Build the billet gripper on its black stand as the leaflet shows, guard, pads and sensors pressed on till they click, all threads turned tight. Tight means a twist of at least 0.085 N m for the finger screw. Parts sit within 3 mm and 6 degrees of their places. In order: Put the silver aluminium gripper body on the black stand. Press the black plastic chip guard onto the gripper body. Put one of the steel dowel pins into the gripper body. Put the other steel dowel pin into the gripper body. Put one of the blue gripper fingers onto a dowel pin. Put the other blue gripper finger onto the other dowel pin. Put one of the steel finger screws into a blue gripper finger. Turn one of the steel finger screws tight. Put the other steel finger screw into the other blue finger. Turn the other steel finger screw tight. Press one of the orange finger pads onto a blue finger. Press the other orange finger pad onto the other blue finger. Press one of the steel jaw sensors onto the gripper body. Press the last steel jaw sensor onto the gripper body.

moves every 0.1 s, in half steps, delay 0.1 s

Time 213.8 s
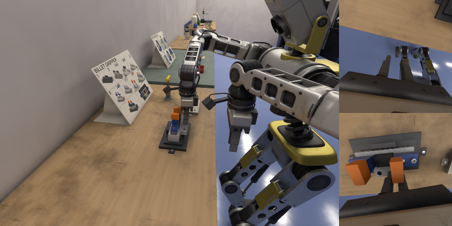C529 R516610437500600500506500600024e538535503 L545590369500600500518500598026e575536304

hold
R500492500
R500472500
R501446507500504500500
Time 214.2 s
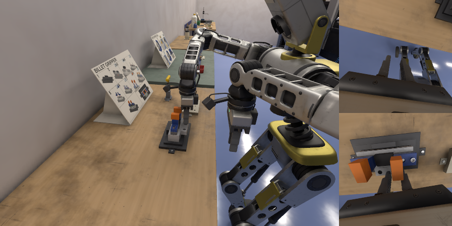C529 R516608437500600500506500600024e538535503 L545590369500600500518500598026e575536304

R504422518500510500500
R512418541500514500500
R520430564500516500500e542460562
R525450584500518500504
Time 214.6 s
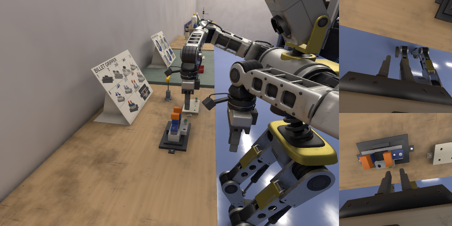C529 R518593443499600500513500599024e542528509 L545590369500600500518500598026e575536304

R527468595500518500500
R529484603501518499500
R530496604501516499500
R530506604501516499500
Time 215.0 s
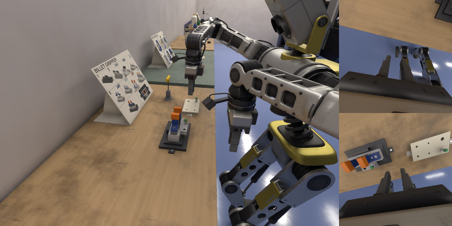C529 R524586464499600500526500596028e554525526 L545590369500600500518500598026e575536304

R530514604501518499500
R529522603500518497500
R527530601500516500500e585538560
R527536598500516500500
